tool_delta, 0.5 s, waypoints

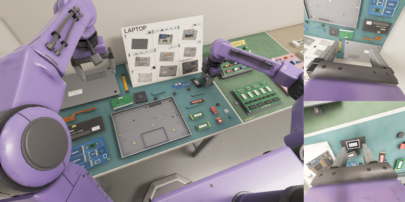R 308 670 572, 0 100 1, 28 1 -96, 47. L -177 424 387, 0 100 0, -95 0 -33, 94. Base. Camera 712, 2 84 54, 100 -2 0

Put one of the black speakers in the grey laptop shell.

R349632480500500497494 L500500500 B500500500
